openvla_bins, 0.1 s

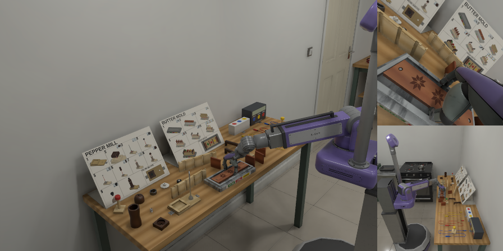R 229 251 1788, 6 92 40, -64 -27 72, 49, tips 15 14 122, 24 78 123, 6 78 123, -8 29 64, -17 31 56. Base. Camera 1865, -5 -91 -40

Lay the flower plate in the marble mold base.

128 128 128 128 128 128 94 128 128 128 128 128 128 128 128 128 128 128 128 128 128 128 128 128 128
